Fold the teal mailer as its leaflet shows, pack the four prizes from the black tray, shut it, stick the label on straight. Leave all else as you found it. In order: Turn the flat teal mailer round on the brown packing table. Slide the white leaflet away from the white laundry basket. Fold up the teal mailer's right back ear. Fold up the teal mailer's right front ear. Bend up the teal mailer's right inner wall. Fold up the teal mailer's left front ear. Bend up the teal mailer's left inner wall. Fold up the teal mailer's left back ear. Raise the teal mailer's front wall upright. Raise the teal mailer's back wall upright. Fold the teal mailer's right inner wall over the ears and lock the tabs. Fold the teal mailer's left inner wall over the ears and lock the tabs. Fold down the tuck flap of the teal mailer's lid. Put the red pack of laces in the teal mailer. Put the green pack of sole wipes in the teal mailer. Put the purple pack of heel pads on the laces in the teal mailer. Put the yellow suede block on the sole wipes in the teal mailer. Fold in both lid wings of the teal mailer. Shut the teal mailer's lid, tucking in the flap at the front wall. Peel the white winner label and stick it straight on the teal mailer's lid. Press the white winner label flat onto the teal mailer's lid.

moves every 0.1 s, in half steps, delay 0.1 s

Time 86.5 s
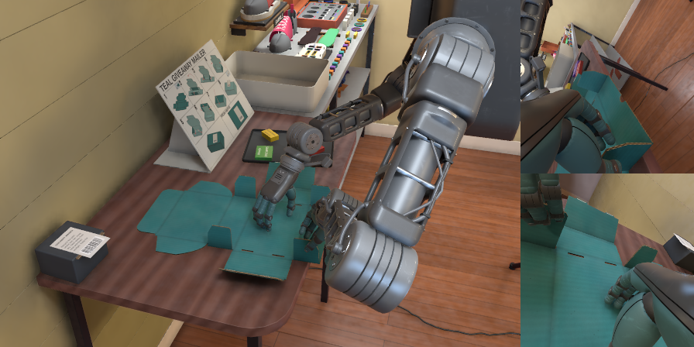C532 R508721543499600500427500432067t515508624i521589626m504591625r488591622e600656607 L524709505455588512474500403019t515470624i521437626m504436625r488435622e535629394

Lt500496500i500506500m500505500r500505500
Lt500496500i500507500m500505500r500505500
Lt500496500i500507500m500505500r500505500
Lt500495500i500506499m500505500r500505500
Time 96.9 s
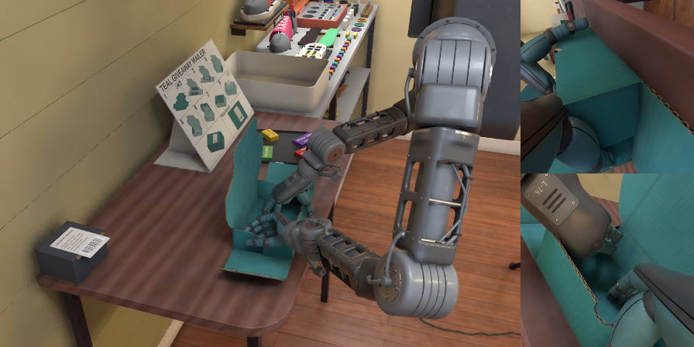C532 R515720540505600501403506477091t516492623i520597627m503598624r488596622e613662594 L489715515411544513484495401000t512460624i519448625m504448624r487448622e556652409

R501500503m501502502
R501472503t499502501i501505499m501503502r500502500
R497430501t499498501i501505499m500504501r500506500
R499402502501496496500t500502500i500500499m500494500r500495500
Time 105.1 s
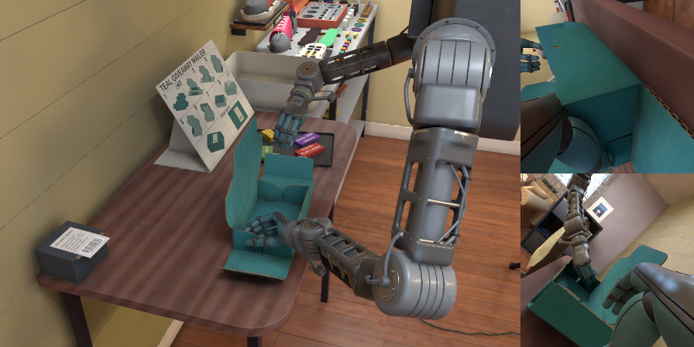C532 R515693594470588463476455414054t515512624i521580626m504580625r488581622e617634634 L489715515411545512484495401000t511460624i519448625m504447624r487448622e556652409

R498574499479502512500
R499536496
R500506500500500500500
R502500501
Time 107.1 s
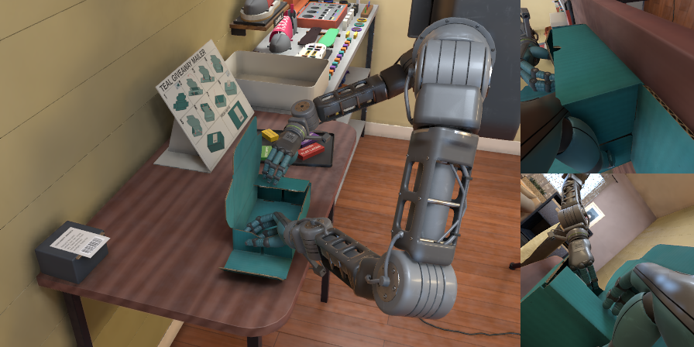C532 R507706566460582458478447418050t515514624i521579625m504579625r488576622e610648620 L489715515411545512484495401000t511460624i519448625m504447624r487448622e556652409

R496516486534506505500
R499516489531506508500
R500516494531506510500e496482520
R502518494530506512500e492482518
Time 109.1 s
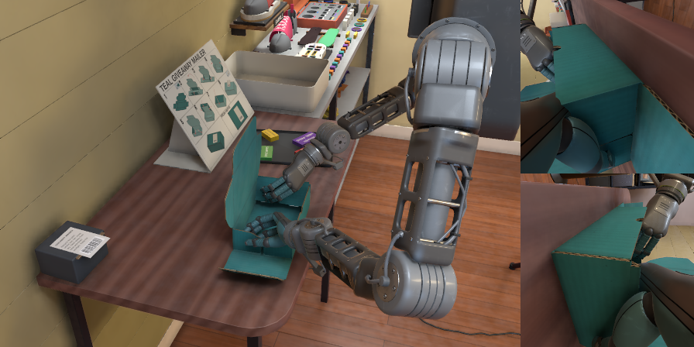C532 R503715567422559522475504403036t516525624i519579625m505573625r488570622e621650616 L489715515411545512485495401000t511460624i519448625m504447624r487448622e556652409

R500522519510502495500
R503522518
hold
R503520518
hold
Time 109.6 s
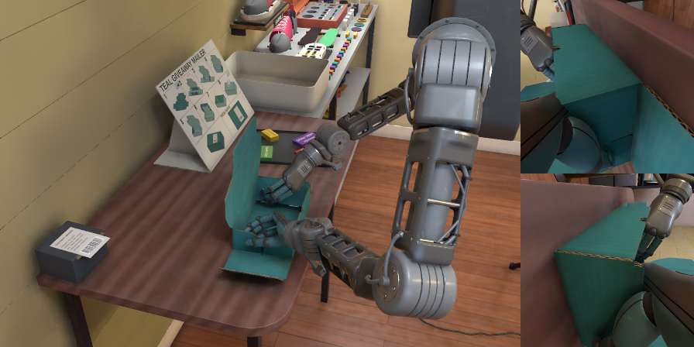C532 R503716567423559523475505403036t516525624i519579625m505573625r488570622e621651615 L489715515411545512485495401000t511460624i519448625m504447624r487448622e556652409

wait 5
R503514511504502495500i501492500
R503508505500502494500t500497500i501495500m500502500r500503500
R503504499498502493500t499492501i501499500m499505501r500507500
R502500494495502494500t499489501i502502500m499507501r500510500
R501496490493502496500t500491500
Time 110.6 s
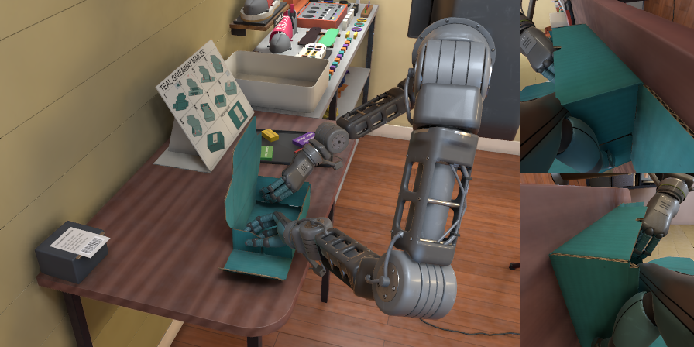C532 R503715566424561522475504403040t515522624i519578625m504575625r488573622e620651615 L489715515411545512484495401000t511460624i519448625m504447624r487448622e556652409

R502492488493502496500t500494500i502502500
R502494488t500496500i502501500
hold
Rt501500500i500500501
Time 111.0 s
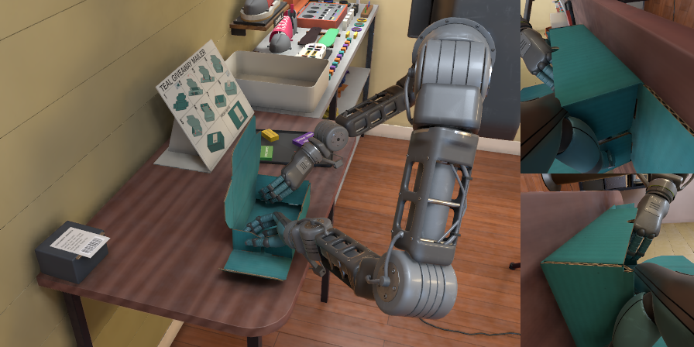C532 R503714565426564519475499403055t514511624i521581625m504580626r488581622e619650616 L489715515411545512484495401000t511460624i519448625m504448624r487449622e556652409

Rt501502500i499500500
R501502496t501507500i499497500m500498500r500494500
R501498496504502499500t501519499i500490499m501495499
R501496498509502499500t502530495i500484498m501491498
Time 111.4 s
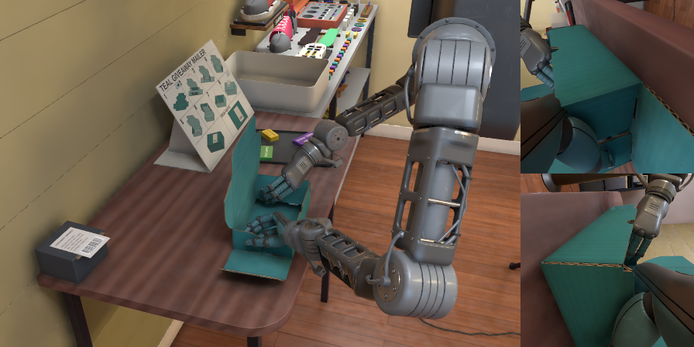C532 R503714565426564519475500403052t515513624i521580625m504579626r488578622e619650616 L489715515411545512484495401000t511460624i519448625m504448624r487449622e556652409

R502494501511502497500t503532491i500481496m500491497
R503494499509504497500t502527492m500494498
R504498499t502530490i499482496m500490499r500492500
R504500499m500491499
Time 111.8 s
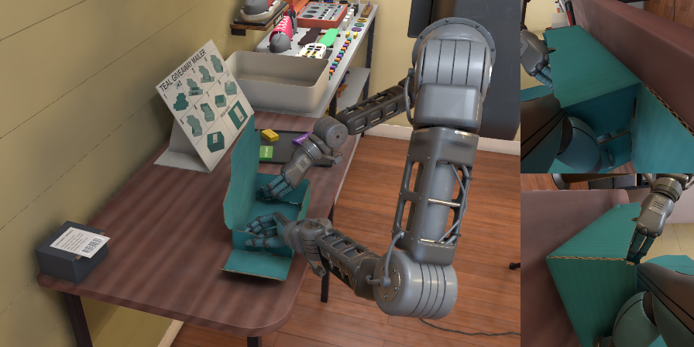C532 R503712566427564524474506404027t515527623i521568624m504570623r488575622e621651614 L489715514411544512484495401000t511460624i519447625m504448624r487449622e556652409

R504502501t503528490i499482495m500492499r500492500
R503504503497500501500t504529489i500480494m500494499r500494500
R505504506496500501500t504528490r500495500
R505504506496500501500t504525491i499481494
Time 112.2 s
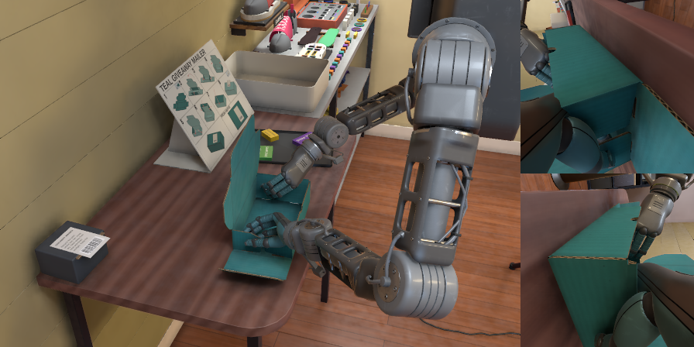C532 R503712566426564523474505404020t514530623i521567625m504562623r488564622e621651615 L489715514411544512484495401000t511460624i519447625m504448624r487449622e556652409

R505502506t503519494i499485496m500496499
Rt503512496i499489497m500498500
Rt502507498i500491498m500499500
Rt502503499i500493498m500500501
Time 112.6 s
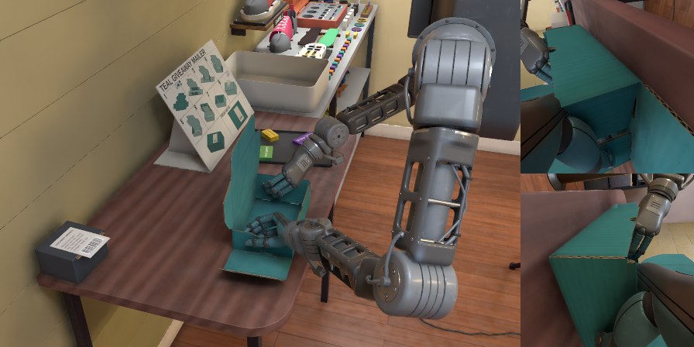C532 R504713567426564522474503403020t514531623i521568625m504563624r488562622e621650616 L489715514411544512484495401000t511460624i519447625m504448624r487449622e556652409

Rt502501500i500495499m500501500
Rt501501500
Rt500502499i499492498m500499499
Rt500506499i499490498m500500501
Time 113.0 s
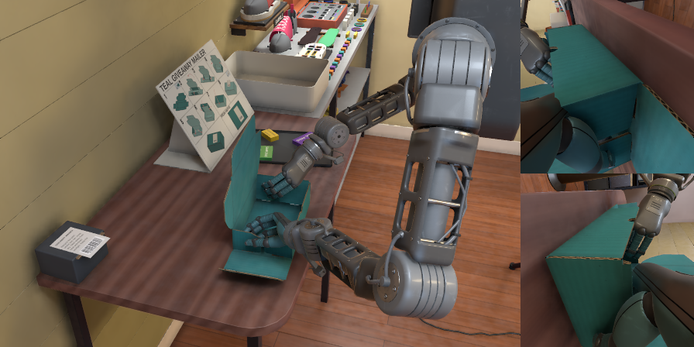C532 R504713567426564522474503403023t516529624i521569626m504564624r488562622e621650616 L489715515411545512484495401000t511460624i519448625m504448624r487449622e556652409

Ri499492498m500500501
Rt500510498i500490498m500499500
Rt500508498i500492498
R499502502t501517494i500485495m500496498
R499504502501500503500t501521492i499482494m500496498
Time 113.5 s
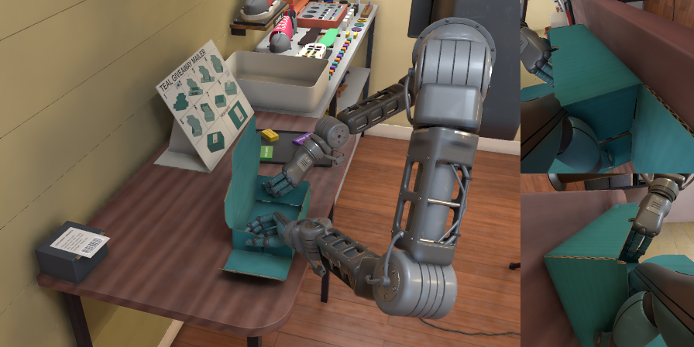C532 R504713567426564522474503403020t516530624i521567625m504563624r488562622e621650616 L489715515411545512484495401000t511460624i519448625m504448624r487449622e556652409

R501506503t501525490i499480493m500495498
R501508504t502528488i499478492m501495498
R501508504t503528487i499477491m501494497
R501506504t503530487i499474491m501491497r500497500
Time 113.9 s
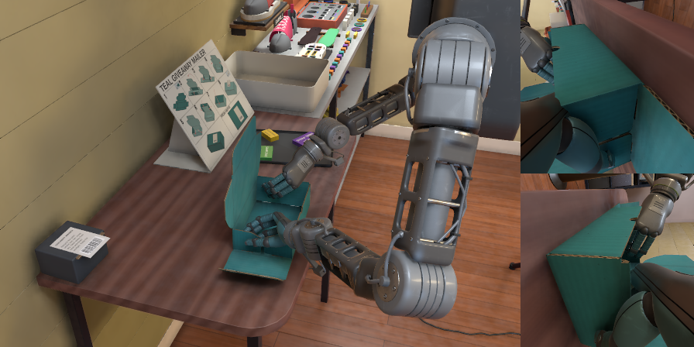C532 R504714568425563522474503403016t516533623i521566625m504561623r488562622e621650616 L489715515411545512484495401000t511460624i519448625m504448624r487449622e556652409

R503504505m500490497
R503504505
hold
hold
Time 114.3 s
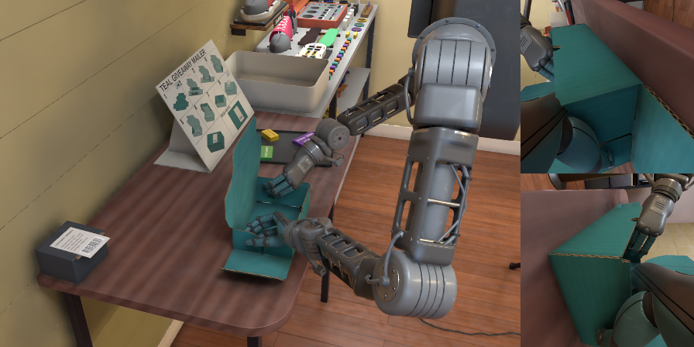C532 R504714568425563522474503403014t515534623i520565625m504561624r488559622e621649617 L489715515411545511485495401000t510460624i519448625m504447624r487448622e556652409

R496514505492500504500t502526489i501479492m501491496
R493522508485500508500t501520492i501482494m501493497
R494528511489500507500t503519493i500486495m501496499
R493534508499500504500t503516494i499487496m500497499
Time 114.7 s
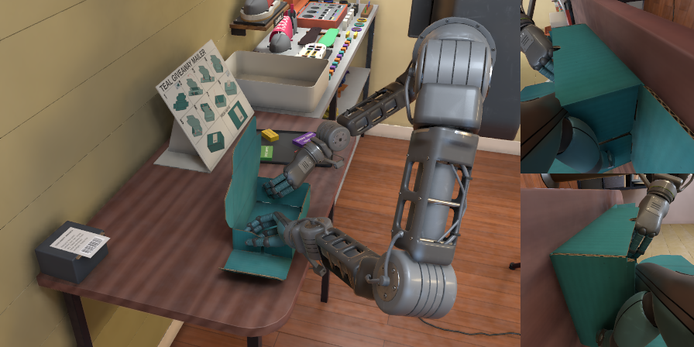C532 R504715568423562519475498403014t514534623i521564625m504560624r488559622e619647620 L489715515411545511485495401000t510460624i519448625m504447624r487448622e556652409

R496536507511500499500t504514496i500489497m500497500
R496538505518502497500t504512496i500490497m500497499
R498540506520502498500t504512497i500490498m500498500
R500544506520500498500t504512497
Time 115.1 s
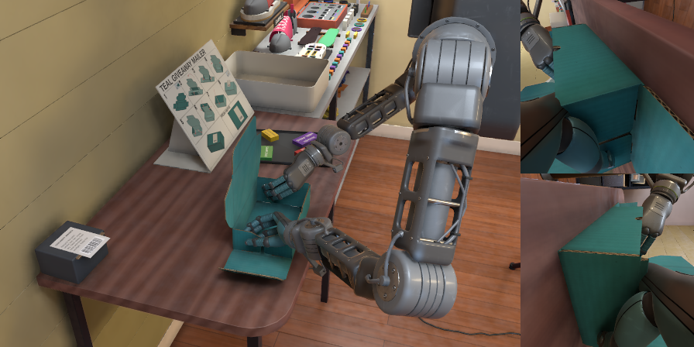C532 R503716568421558519475498403016t512533623i520565625m504561624r488559622e619649618 L489715515411545512485495401000t510460624i519448625m504447624r487448622e556652409

R501546509519500500500t504512497i501491498
R503546509518500504500t504512497
hold
hold
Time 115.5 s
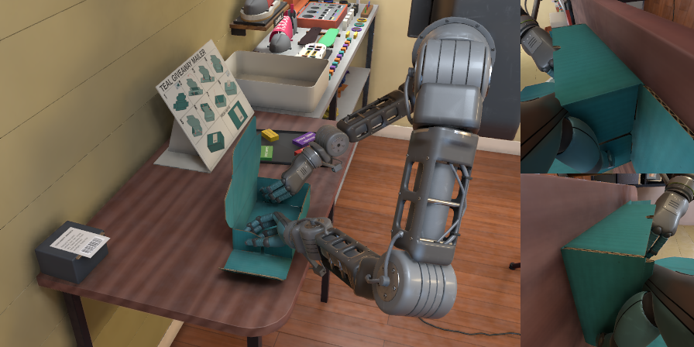C532 R502717568423558525475508404017t513531623i520564625m504561624r488559622e621652612 L489715515411545512485495401000t510460624i519448625m504447624r487448622e556652409

R507536511505500506500t504516495i500489497m500498499
R507528511505500504500t505528489i500482494m501494498
R505520510503500503500t507537482i500477491m501492496
R505514510501500503500e503500499
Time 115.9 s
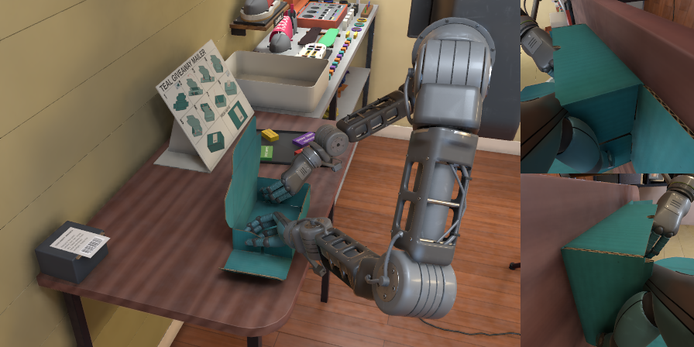C532 R502717568424559525475509404016t513531623i520565625m504561624r488559622e621653612 L489715515411545512485495401000t510460624i519448625m504447624r487448622e556652409

R505506510502498501500t507536482i500476491m500490496r500499500
R506502508502498501500
R506502506
Rt504534483i496474490
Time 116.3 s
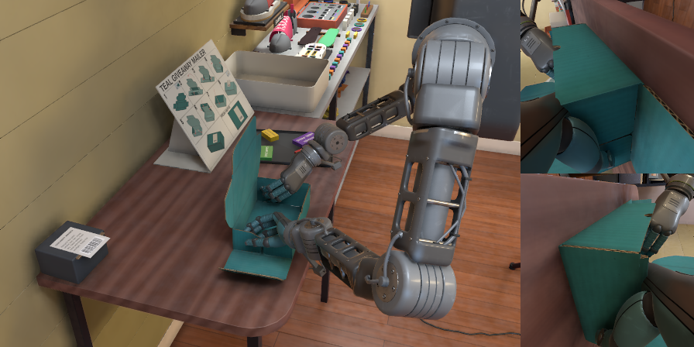C532 R502717568424560525474508404014t516534623i524565626m504561624r488559622e622653612 L489715515411545511485495401000t510460624i519448625m504447624r487448622e556652409

R507506504503500499500
hold
hold
R505510506502500501500t503531485i499476491m501491496
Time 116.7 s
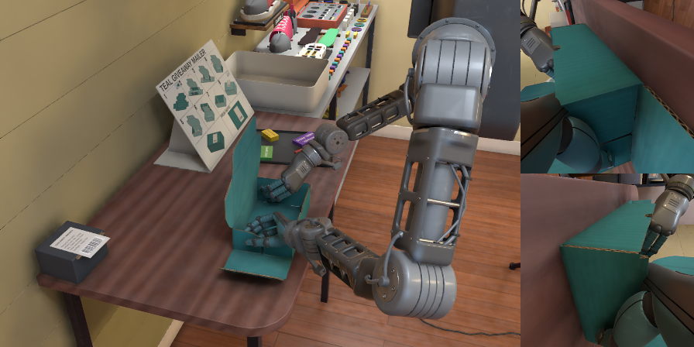C532 R502717568424560525475508404014t515535623i521565626m503561624r488558622e621652612 L489715515411545511485495401000t510460624i519448625m504447624r487448622e556652409

R505514506503500503500t502523490i499481493m501493497
R506518506505500504500t501516494i500485495m501495498
R506524506505500504500t500512496i500487496m501497499
R506528506505500506500t499510497i500489497
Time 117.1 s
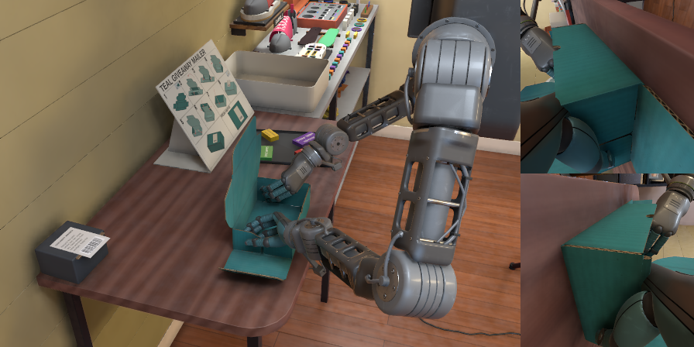C532 R502717568423558525475508404014t515534623i520565625m503561624r488558622e622653612 L489715515411545512485495401000t510460624i519448625m504447624r487448622e556652409

R506532506506498506500t502509498i500491498m500499500
Rt502508498i500492498
R508532509t502507498i500493498
Rt501507498
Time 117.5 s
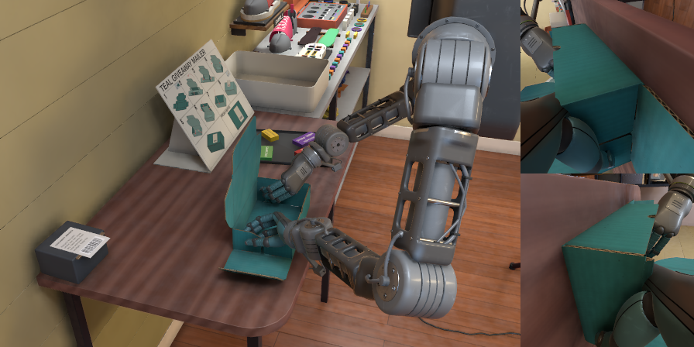C532 R502717568423558526475509404016t514532624i521565625m504560624r488558622e622653611 L489715515411545512485495401000t510460624i519448625m504447624r487448622e556652409

Rt501506499i500494499m501500500
R508530509504500508500t502510498i500492499m501499500
R508526509t503522492i500485495m500495498
R508520509503498505500t505535483i499477491m500491496
R508514509501498503500t506537481i499476490m500490495
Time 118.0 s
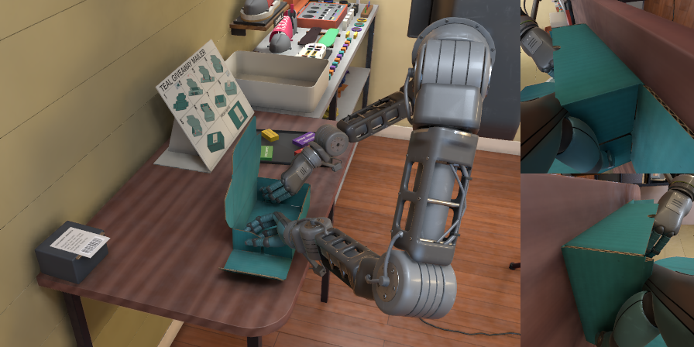C532 R502717568423559526474509404015t514532624i521564625m504561624r488558622e622653611 L489715515411545512485495401000t510460624i519448625m504447624r487448622e556652409

R506510506501500503500i499476490m501490496r500499500
R506504506499498502500r500498500
R506500506i499475490
R505500506
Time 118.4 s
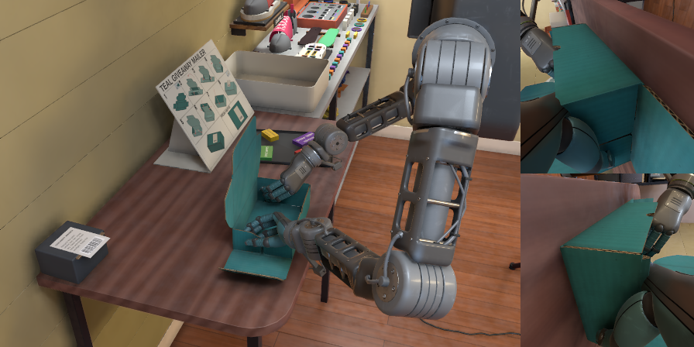C532 R502717568425561526474509404012t514535623i520564625m504560624r488557622e621653612 L489715515411545511485495401000t510460624i519448625m504447624r487448622e556652409

R505500504
hold
hold
R505502497485500500500t504527488i504480493m500491496
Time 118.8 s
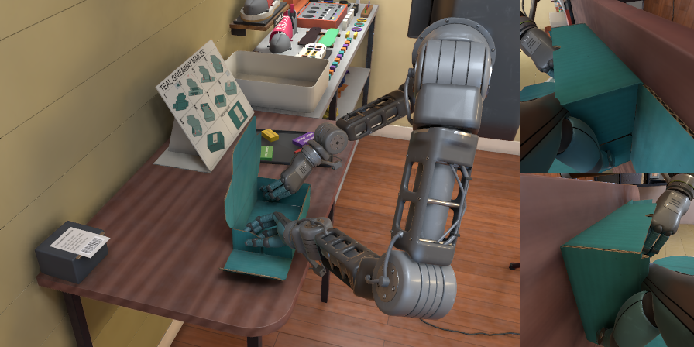C532 R502717568424560526474509404012t514535623i516562625m504560625r488557622e621652612 L489715515411545511485495401000t510460624i519448625m504447624r487448622e556652409

R505502491471500497500t501510497i502494499m500497499
R505502491467498498500t500499500i499502500m500502500r500501500
R506502494470496501500t501498499i497504499m500504500r500504500
R505504497472498502500i498504500m500504500
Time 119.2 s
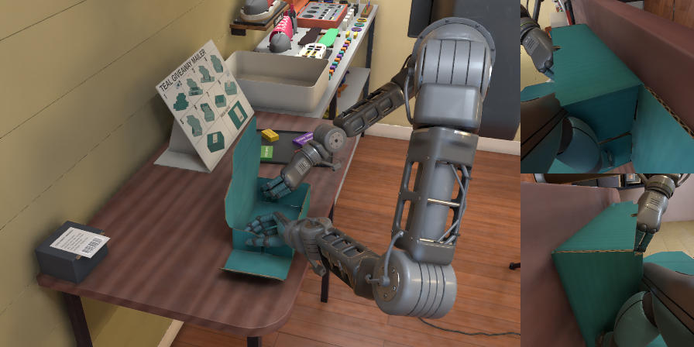C532 R503717567425565514475491404018t513529624i517563625m504561625r488558622e616648620 L489715515411545512484495401000t510460624i519448625m504447624r487448622e556652409

R504508501475500500500i499502500
R504518499484500499500i500498500
R503528497t503500501i503499500
R506532494502498501500t503504500i505498500r500499499
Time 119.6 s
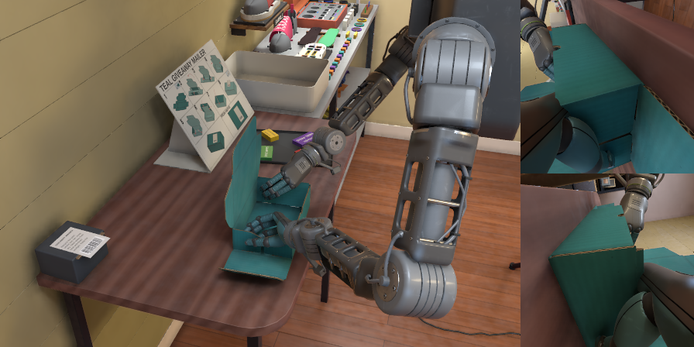C532 R502718567424565505474477406023t512527623i516565625m504564625r488562622e604638630 L489715515411545512485495401000t510460624i519448625m504447624r487448622e556652409

R506536494507498504500t503510499i504497499m500498500
R506538494508500507500t503513498i502496499r500498499
R508542496508500509500r500499500
Rt503511498
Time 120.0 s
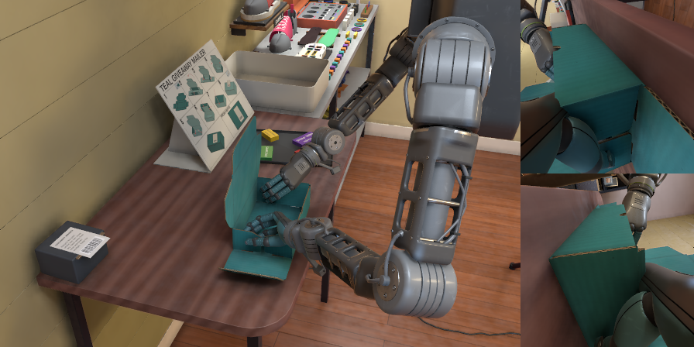C532 R502718567426567506473479406021t512527624i520563624m504563625r488560621e605639629 L489715515411545512484495401000t510460624i519448625m504447624r487448622e556652409

Rt504508499i501500500
Rt504506499i500501500m500501500
Rt504504499i500502500
Rm500502500
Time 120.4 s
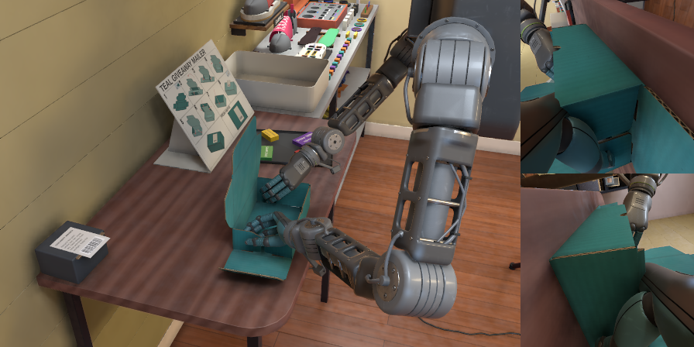C532 R502719567427568506473480406022t511526624i521564624m504563625r488560621e605640629 L489715515411545512484495401000t510460624i519448625m504447624r487448622e556652409

Rt504503500i500502501
Rt504507499i500500501m501500500
Rt504511498i500497499m500498499
hold
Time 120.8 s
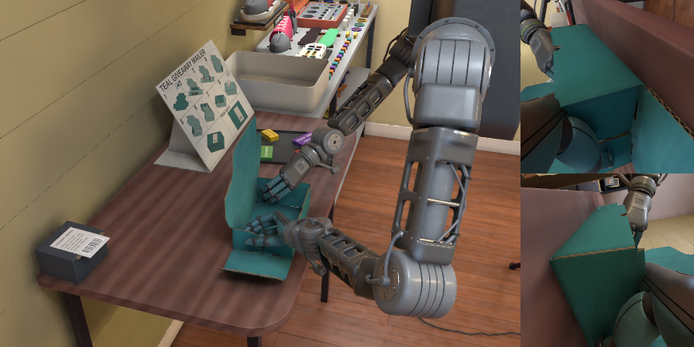C532 R502719567427568506474480406024t512525624i521565625m504564625r488560621e604639629 L489715515411545512484495401000t510460624i519448625m504447624r487448622e556652409

Rt504510498i500498499m500499500
hold
Rt503509498
R506536494505500516500t501504500
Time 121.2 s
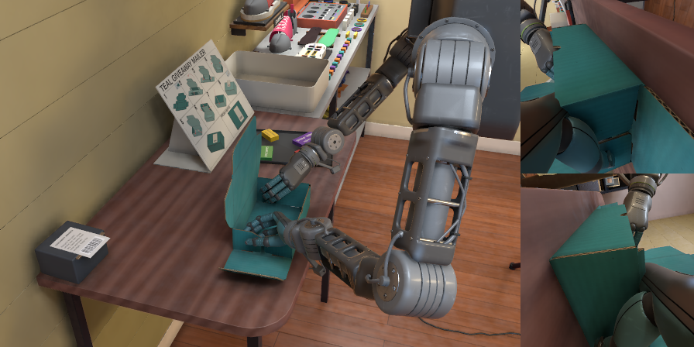C532 R502719567427568506474480406022t512526624i521563624m504563624r488560621e605640629 L489715515411545512484495401000t510460624i519448625m504447624r487448622e556652409

R506534489t500499500i500501500r500501500e497518482
R504530487507500519500t500497500i500503500m500503500r500503500e500522479
R505528485510502522500t500496499i500505500m500505499r500505500e511530472
R505528483512502523500t500498500m500505500e522536465
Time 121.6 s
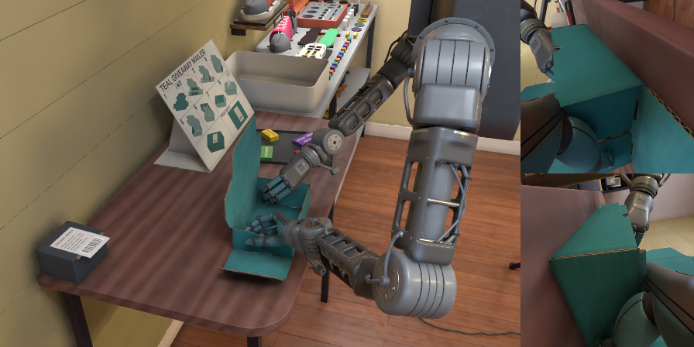C532 R502718566425566507474481405028t512521624i521565624m504564624r488562621e605641628 L489715515411545512484495401000t510460624i519448625m504447624r487448622e556652409

R507528485513502519500i500502500e524534464
R508528488515502517500r500501500
R508530488518502516500t500504499
R509530490516502516500t500505499
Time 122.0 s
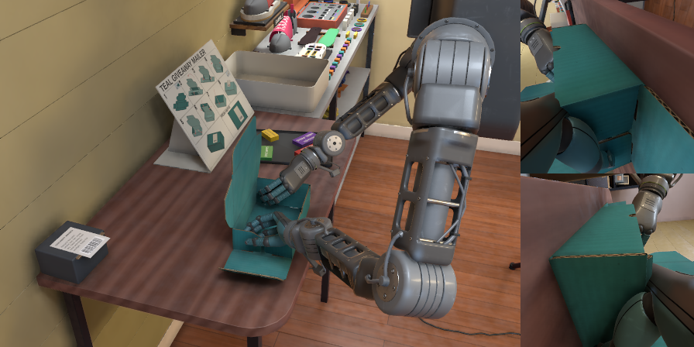C532 R501718565423563512475487404036t512517625i521568624m504568624r488565621e611646623 L489715515411545512484495401000t510460624i519448625m504447624r487448622e556652409

hold
Rt499505499
hold
Rt499505499
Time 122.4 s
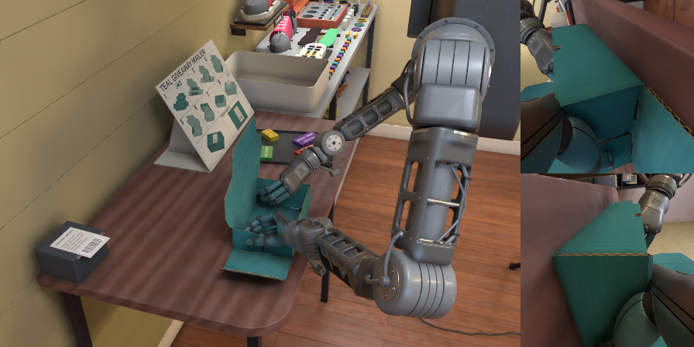C532 R501718565423562515475491404034t512519624i521568624m504568624r488565621e616650617 L489715515411545512484495401000t510460624i519448625m504447624r487448622e556652409

hold
Rt499505500
Rt499505500
Rt499506500
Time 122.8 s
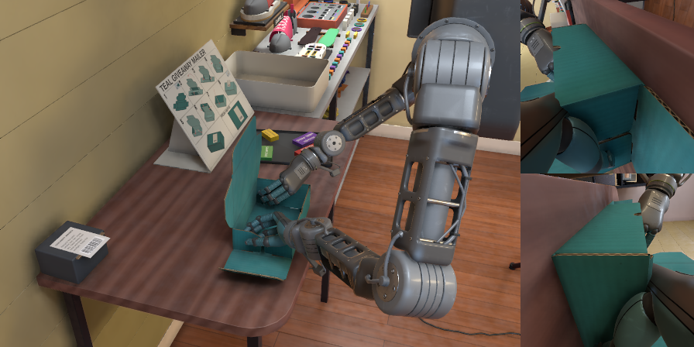C532 R501718565423562515474491404034t512519624i521568624m504568624r488565621e617650617 L489715515411545512484495401000t510460624i519448625m504447624r487448622e556652409

Rt503502500i500499501m500497501r500496500
R511526491508498513500t503501500
R513524492513498511500i500498501m500496501r500495500
R513524493515498511500i500496500m500495500r500495500
R512522495517498512500i500495500m500495500r500495500
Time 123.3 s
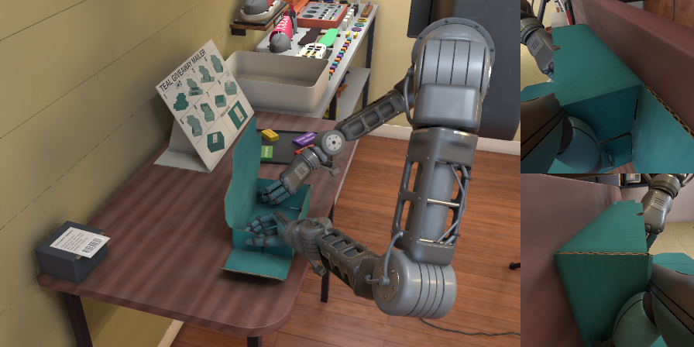C532 R501719566424562517474495404032t514520624i521567625m504565626r488561621e619652613 L489715515411545512484495401000t510460624i519448625m504447624r487448622e556652409

R513520500518500510500i500495500m500494500r500495500
R513520500518500510500i500501500m500495500r500495500
R514518502518498510500m500494500r500495500e519510474
R515518505516498509500t500506499i500496499m500498499r500499500e519508474
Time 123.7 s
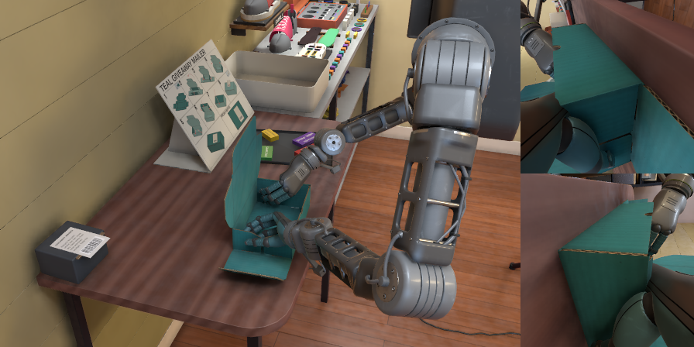C532 R502719567424561523474505403026t515520624i521564626m504559626r488555622e623656605 L489715515411545512484495401000t510460624i519448625m504447624r487448622e556652409

R515520507515500507500t501519496i500488497m500495497r500501500e517506478
R515520507512500508500t503531491i499481494m500492495e512502489
R515518507t503531488i499482493m500491495
Rt503526490i499486494
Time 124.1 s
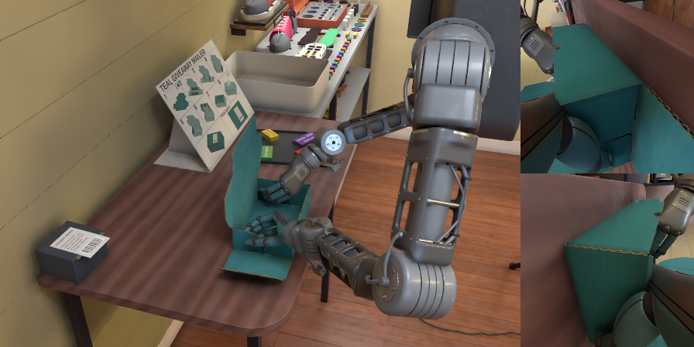C532 R502719568425560528475513404010t516531622i521557624m504555624r488554622e626658600 L489715515411545512485495401000t510460624i519448625m504447624r487448622e556652409

Rt503528488i500483493m501490496r500497500
Ri500483494m501490497r500496500
hold
Rt503527488
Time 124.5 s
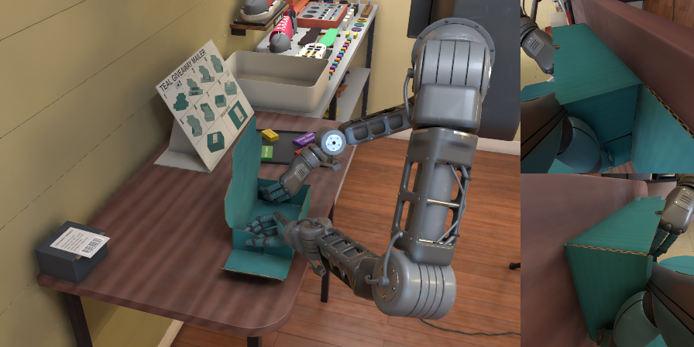C532 R502719568426560530473514405006t516534622i522555624m504553624r487553622e627659598 L489715515411545512485495401000t510460624i519448625m504447624r487448622e556652409

Ri497485493
R514522502t502521492i497490495m501494497
R515524500505494510500t501515495i497493497m501496498
R515526500507494511500t501510497i498496498m500497499
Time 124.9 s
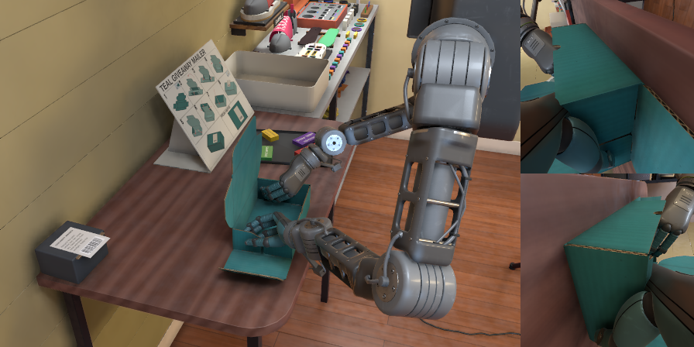C532 R502718568425560530473514405004t516533622i522553624m504552624r487551622e627659598 L489715515411545512485495401000t510460624i519448625m504447624r487448622e556652409

R515530500507494511500t500507498i499497499m500498499
R515532498507494513500t500505499i500498499m500499499
R515534498507494513500t500504499i500499499
R515534498507494513500t500503500i500499500m500499500
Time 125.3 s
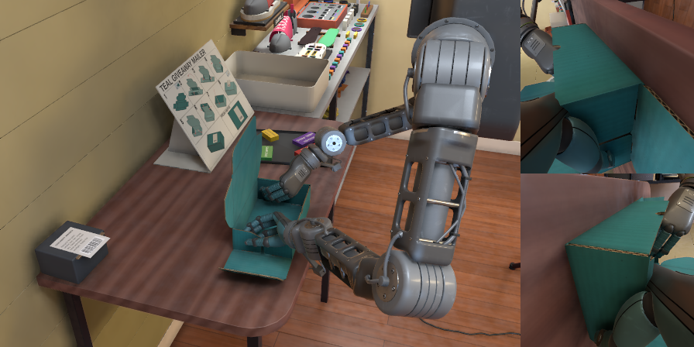C532 R502719568425559531474516405006t516532623i520554624m504552624r487551622e627659597 L489715515411545512484495401000t510460624i519448625m504447624r487448622e556652409

Rt500503500
Rt500502500i501500500
hold
Rm500500499
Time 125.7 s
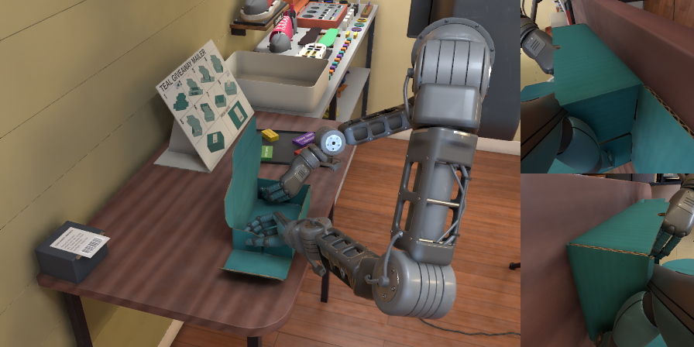C532 R502719568425559530475517405007t515531624i521554624m504552625r487551622e626659597 L489715515411545512484495401000t510460624i519448625m504447624r487448622e556652409

hold
R515532500505498516500t500502499
R515530500501498517500m500500501 L498514493
R515528500499496516500t500502500 L498512493
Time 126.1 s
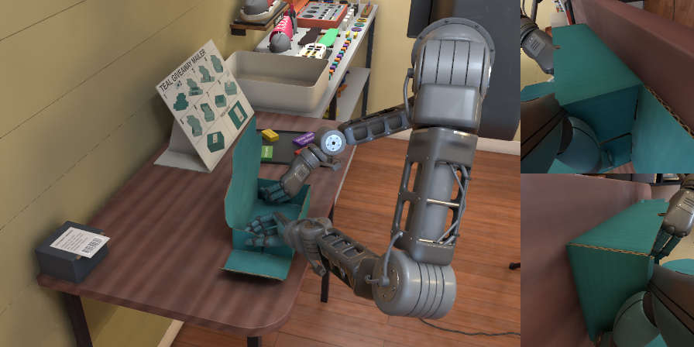C532 R502719568425559530475516405008t515531623i521555624m504553624r487551622e626659597 L489715515411545512484495401000t510460624i519448625m504447624r487448622e556652409

R515530500499496516500 L497510495
R514532502 L495508494
R515538500
R515542498
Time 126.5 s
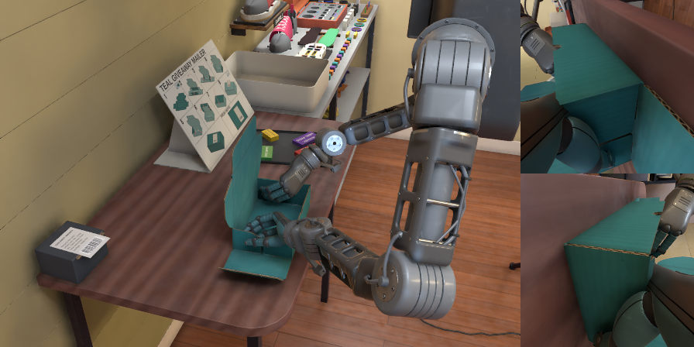C532 R502718568424559529473512404009t516530624i521554624m504553625r487551622e626658599 L489715515411545512484495401000t511460624i519448625m504447624r487448622e556652409

R517544499m500499499
R517546499507492511500i499500500 L497508495
Rr500499499
hold
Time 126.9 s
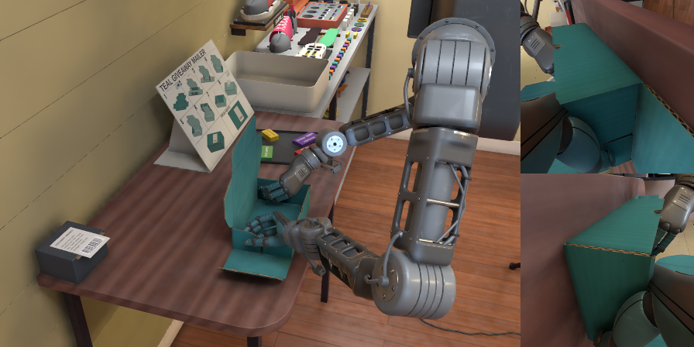C532 R501718568424558530471511405008t516530624i521555624m504553625r487551622e627659598 L489715515411544512485495401000t511460624i519448625m504447624r487448622e556652409

hold
hold
R518546495t500501500m500499500r500499500
Rt500499500m500501500r500501500
